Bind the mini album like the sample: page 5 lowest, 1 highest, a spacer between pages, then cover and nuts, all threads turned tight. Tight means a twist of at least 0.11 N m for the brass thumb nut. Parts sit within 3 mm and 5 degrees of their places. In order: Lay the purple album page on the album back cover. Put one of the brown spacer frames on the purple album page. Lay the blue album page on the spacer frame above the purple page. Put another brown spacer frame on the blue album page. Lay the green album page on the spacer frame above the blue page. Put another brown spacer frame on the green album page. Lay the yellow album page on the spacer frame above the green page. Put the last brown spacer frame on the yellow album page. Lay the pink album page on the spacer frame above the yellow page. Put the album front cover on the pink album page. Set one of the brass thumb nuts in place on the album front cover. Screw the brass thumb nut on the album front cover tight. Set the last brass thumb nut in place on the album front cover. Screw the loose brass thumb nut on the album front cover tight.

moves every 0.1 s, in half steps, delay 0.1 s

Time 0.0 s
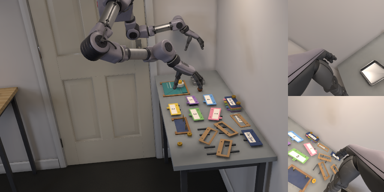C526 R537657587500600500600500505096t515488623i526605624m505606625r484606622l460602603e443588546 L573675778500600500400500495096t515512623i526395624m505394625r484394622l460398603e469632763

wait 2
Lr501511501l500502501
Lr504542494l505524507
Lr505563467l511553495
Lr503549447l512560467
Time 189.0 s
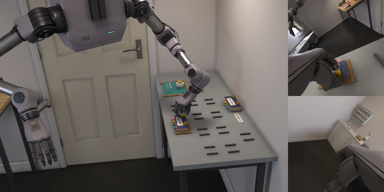C526 R393671491500600500553500415096t515488623i526605624m505606625r484606622l460602603e312602553 L535715621500600500593500538032t515477624i523430625m505430625r489460566l473462560e520622680

L500504500t500492500i499508500m500509500
L500502500500498500500t500490500i500505500m500505500
L500502500500502500500t500497500i500505500m500505500
L500502500500516500500t501496499i500504499m500503499
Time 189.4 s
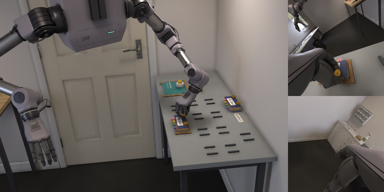C526 R393671491500600500553500415096t515488623i526605624m505606625r484606622l460602603e312602553 L535715621500600500590500545019t515470625i522436626m505437626r489460566l473462560e521620682

L500504500500534500500t502483494i499510497m500509496r500500498l500500498
L500504500500548500500t503471488i499515494m500513493r500500497
L500502500500552500500t503469487i499517494m500514493l500500497
L498502500500552500500t502469486i499518493m500515493r500500497
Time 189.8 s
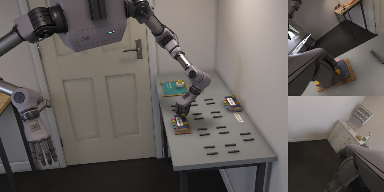C526 R393671491500600500553500415096t515488623i526605624m505606625r484606622l460602603e312602553 L535716621500600500598500522015t517468624i522437625m505440624r489460563l473462558e519625678

L498500502502550500500t501470487r500500497l500500498
L498500502502532500500m500514494l500500498
Lt499470487r500500497l500500498
hold
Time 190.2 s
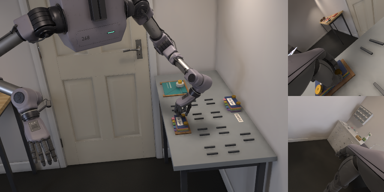C526 R393671491500600500553500415096t515488623i526605624m505606625r484606622l460602603e312602553 L535716621500600500600500494015t519468624i522437625m505441625r489460560l473462555e515632672

Lr500499497l500499498
Lt498476491i499514496m500510496
Lt499492498i500505499m500503499r500500501l500501500
Lt500501500i500499500m500499500l500501501
hold
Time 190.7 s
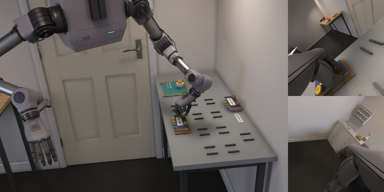C526 R393671491500600500553500415096t515488623i526605624m505606625r484606622l460602603e312602553 L535716621500600500600500494016t518469624i522437626m505440625r488459557l473462553e515632671

hold
Lt499500500i500499500m500499500
Lt499502500i500497500m500497500
Lt498506500i501494500m500491500r500501502l500500502
Lt497507500m500491500r500501504l500500504
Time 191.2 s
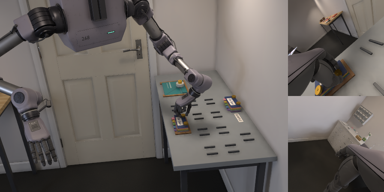C526 R393671491500600500553500415096t515488623i526605624m505606625r484606622l460602603e312602553 L535716621500600500600500494021t519472624i522435626m505437625r488459559l473462554e515632671

Lt498503500i500498500m500494500r500500505l500500504
Lt498500500m500499500r500500504l500500503
Lr500500503
Ll500500501
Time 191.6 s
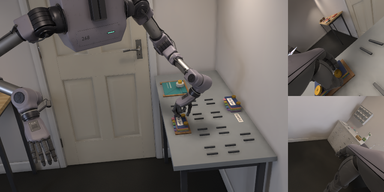C526 R393671491500600500553500415096t515488623i526605624m505606625r484606622l460602603e312602553 L535716621500600500600500494032t516477624i523430625m505429625r489460564l473462558e515632671

hold
hold
L500494500500484500500
L500490500500466500500
L500490502500456500500
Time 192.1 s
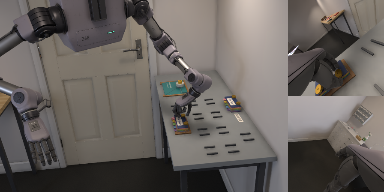C526 R393671491500600500553500415096t515488623i526605624m505606625r484606622l460602603e312602553 L535715621500600500600500501031t515476624i522431625m505430625r489460566l473462559e515631672

L500496500498456500500
L500504500498458500500
L500506500500460500500t500498500i500502500m500502500
L500506500500474500500t500495500i499506500m500505500
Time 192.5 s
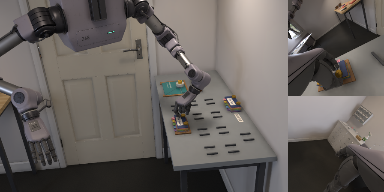C526 R393671491500600500553500415096t515488623i526605624m505606625r484606622l460602603e312602553 L535715621500600500595500531031t515476624i522431625m505430625r489460566l473462559e520623679

Lt500492500m500508500
L500502500t500491500i499506500m500507500
L500502500500504500500t500501500i499506500m500505500
L500502500500516500500t500499500i500502500m500501500
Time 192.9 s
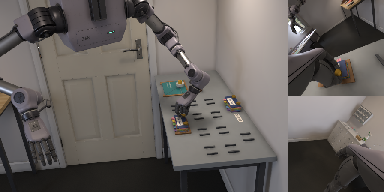C526 R393671491500600500553500415096t515488623i526605624m505606625r484606622l460602603e312602553 L535715621500600500592500538019t515471625i522436626m505438625r489460566l473462559e520622681

L500504500500532500500t501486495i499507497m500505497r500500499l500500499
L500502500500546500500t503472490i499512495m500510495r500500497l500500497
L500502500500552500500t504466485i499517493m500514493
L500500500500546500500t503468486i499518493m500513494r500500497l500500498
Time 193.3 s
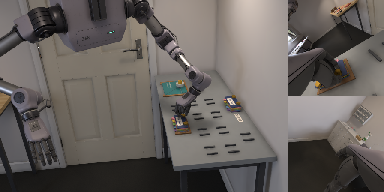C526 R393671491500600500553500415096t515488623i526605624m505606625r484606622l460602603e312602553 L535716621500600500599500514016t516469624i522436626m505440624r489460564l473462557e518626677

L498500500500534500500i498519493r500500497l500500498
L498500502502518500500t500469487l500500498
Lr500500497l500500498
hold
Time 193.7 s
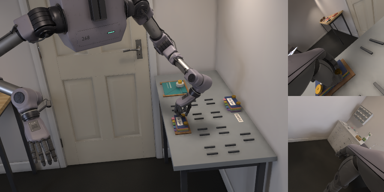C526 R393671491500600500553500415096t515488623i526605624m505606625r484606622l460602603e312602553 L535716621500600500600500494014t519468624i522436625m505441624r489460560l473462555e515632672

L498500502500502500500t498469487i498520493r500499497l500499498
hold
hold
Lt498476491i499515495m500509496r500499499l500500499
Lt499492498i500505499m500503499r500500501l500501500
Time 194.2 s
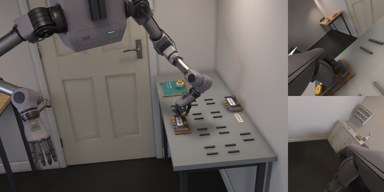C526 R393671491500600500553500415096t515488623i526605624m505606625r484606622l460602603e312602553 L535716621500600500600500494015t519468624i522436626m505441624r488459557l473462552e515632671

Lt500501500i500499500m500499500l500500501
Lr500501501l500500501
Li500499500m500499500
Lt499500500i500499500m500499500
Lt499502500i500497500m500496500
Lt498506499i501494499m500491500r500500502l500500502
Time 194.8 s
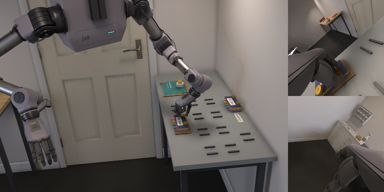C526 R393671491500600500553500415096t515488623i526605624m505606625r484606622l460602603e312602553 L535716621500600500600500493020t519471625i522434626m505440624r488460558l473462553e515632671

Lt497507499i500496499m500489500r500500505l500501504
Lt497504500m500493501r500501506l500501505
Lm500498501r500500505
Lt499499501r500500503l500500502
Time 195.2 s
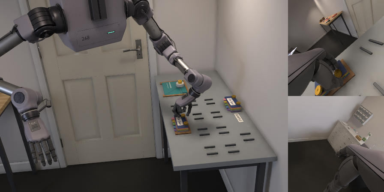C526 R393671491500600500553500415096t515488623i526605624m505606625r484606622l460602603e312602553 L535716621500600500600500493033t516477624i523430625m505429625r489460563l473463558e515632671

Li500501500m500501500
Lr500500501l500500501
hold
L500498500t499501499i500498500m500499500
L500484500
L502468498500498500500t500502500
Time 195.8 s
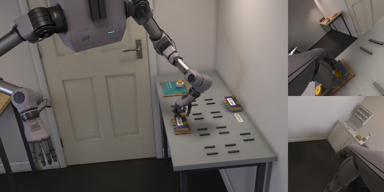C526 R393671491500600500553500415096t515488623i526605624m505606625r484606622l460602603e312602553 L535716621500600500600500493032t515476625i523430625m505430625r489460566l473463559e515632671

L509454489500492500500t500505500i500496500m500496500
L516448479500484500500t500508500i501493500m500493500
L523450468500474500500t500510500i501490500m500490500
L529456459500468500500t500509500i501491500m500490500
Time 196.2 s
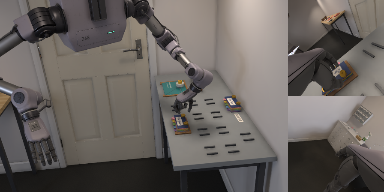C526 R393671491500600500553500415096t515488623i526605624m505606625r484606622l460602603e312602553 L537707619500600500600500499042t515481624i523425625m505425625r489460566l473463559e521626675

L532458453500464500500t500506500
L532458451498462502500m500497500
L532460453498462502500
L532462455500464500500
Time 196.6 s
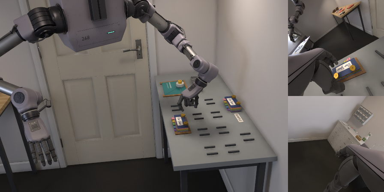C526 R393671491500600500553500415096t515488623i526605624m505606625r484606622l460602603e312602553 L543698610500600500597500524059t515490624i524416625m505416625r489460566l473463559e531618676

L530462455500466500500
L527464460498470500500
L522474472498478500500
L514484481500484500500
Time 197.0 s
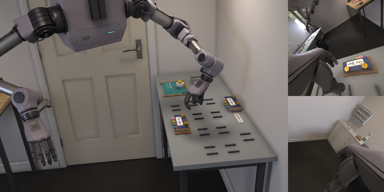C526 R393671491500600500553500415096t515488623i526605624m505606625r484606622l460602603e312602553 L549691601500600500589500546060t515490624i524416625m505416625r489460566l473463559e538611675

L505492492
hold
L500500500
hold
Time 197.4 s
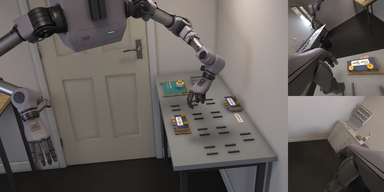C526 R393671491500600500553500415096t515488623i526605624m505606625r484606622l460602603e312602553 L551688598500600500585500552060t515490624i524416625m505416625r489460566l473463559e540609675

hold
hold
hold
hold
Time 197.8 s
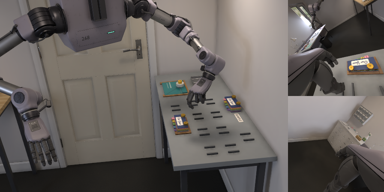C526 R393671491500600500553500415096t515488623i526605624m505606625r484606622l460602603e312602553 L551688598500600500585500552060t515490624i524416625m505416625r489460566l473463559e540609675

hold
hold
hold
hold
